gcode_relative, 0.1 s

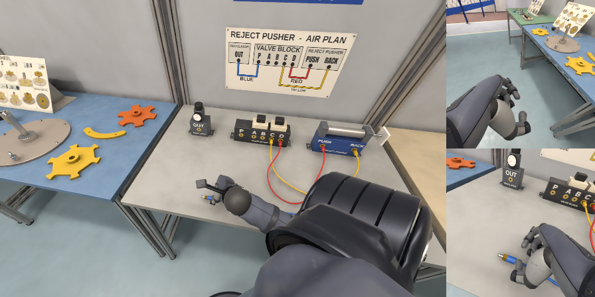R 400 -270 31, 34 25 -91, 59 -81 0, 14, tips 17 26 106, 17 68 107, 6 43 74, -10 40 66, -21 39 60. L 437 384 238, 28 -52 -81, -82 -57 8, 14, tips 17 -26 107, 17 -68 108, 7 -43 74, -10 -40 66, -21 -39 60. Base. Head -42 45. Camera 110 -54 635, 52 -47 -71, -67 -74 0

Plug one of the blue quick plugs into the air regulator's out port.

T1 G91 G1 X-0.5 Y0.1 Z-0.2 A0.0 B0.0 C0.3 S14.0
T2 G91 G1 X0.0 Y0.0 Z0.0 A0.0 B0.0 C0.0 S14.5
